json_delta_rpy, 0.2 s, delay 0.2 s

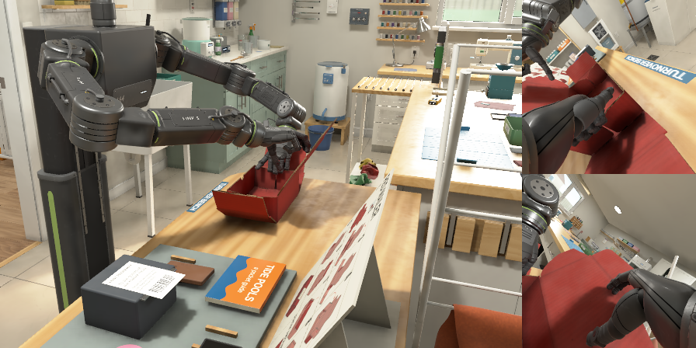R 602 -56 162, 41 33 -85, 67 53 52, 69, tips 13 -2 105, 20 80 105, 5 80 105, -8 34 55, -18 33 50. L 508 121 39, -2 -2 -100, 2 100 -2, 0, tips 54 -80 67, 19 -41 60, 5 -42 62, -10 -39 58, -24 -38 51. Base. Camera 879 -1169 535, -29 89 -34, 95 31 2

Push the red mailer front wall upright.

{"right": {"position": {"x": -1.0, "y": -0.3, "z": 0.3}, "grip": 0.88, "middle": {"middle_x": -0.5, "middle_y": 0.6, "middle_z": 1.0}}, "left": {"position": {"x": -0.1, "y": 0.0, "z": 0.5}, "index": {"index_x": 1.0, "index_y": 0.5, "index_z": -0.4}}}
